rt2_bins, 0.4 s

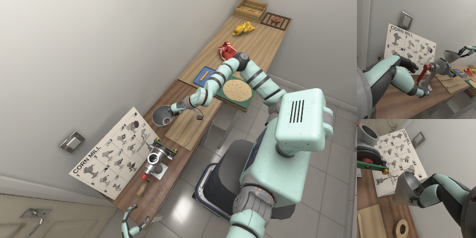R 503 23 269, 24 1 -97, 82 53 21, 0, tips 12 31 104, 17 42 105, 3 43 106. L 382 466 210, -10 -93 -35, -99 10 2, 55, tips 13 -5 105, 17 -72 105, 3 -73 105. Base. Camera 244 391 982, 27 -43 -86, -85 -53 0

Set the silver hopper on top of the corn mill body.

0 103 196 158 133 137 127 255 128 128 128 128 128 128 128 128 128 128 128 128 128 128 128 81 128 128 128 128 128 128 128 128 128 128 128 128
